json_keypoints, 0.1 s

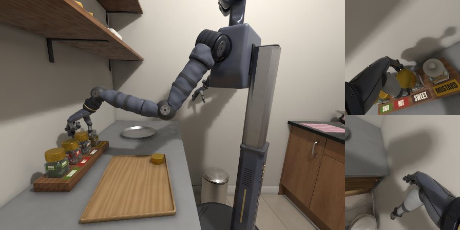R 441 -360 221, 0 0 -100, 100 0 0, 96, tips 15 -12 123, 21 106 124, 4 106 125, -13 107 122, -28 104 102. L 529 594 131, 0 0 -100, -69 -73 0, 52, tips 17 -11 125, 24 -78 126, 6 -77 125, -10 -43 56, -22 -42 51. Base. Camera -249 866 395, 61 -76 -22, -78 -63 2
{"right": {"points": [441.0, -360.3, 341.2, 383.1, -359.9, 221.2, 499.1, -359.7, 221.3], "thumb": [15.0, -12.0, 123.1], "index": [21.1, 105.6, 124.2], "middle": [4.0, 106.3, 125.3], "ring": [-12.5, 106.7, 121.6], "little": [-28.1, 104.4, 102.2]}, "left": {"points": [529.7, 593.7, 251.3, 504.6, 567.5, 131.4, 554.0, 619.9, 131.2], "thumb": [17.2, -10.7, 124.5], "index": [23.5, -78.2, 125.5], "middle": [6.4, -77.2, 125.4], "ring": [-10.0, -43.2, 55.6], "little": [-21.8, -41.6, 50.9]}, "base": [0.0, 0.0, 0.000]}

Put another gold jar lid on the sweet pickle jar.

{"right": {"points": [441.6, -360.1, 341.2, 383.7, -359.7, 221.2, 499.7, -359.5, 221.2]}, "left": {"points": [530.6, 592.7, 249.2, 503.5, 582.8, 129.3, 557.2, 602.5, 129.2], "thumb": [17.1, -36.6, 120.5], "index": [22.1, -66.4, 123.5], "middle": [6.6, -63.2, 121.4], "ring": [-10.3, -42.6, 55.7], "little": [-21.4, -41.6, 50.9]}, "base": [0.0, 0.1, 0.000]}
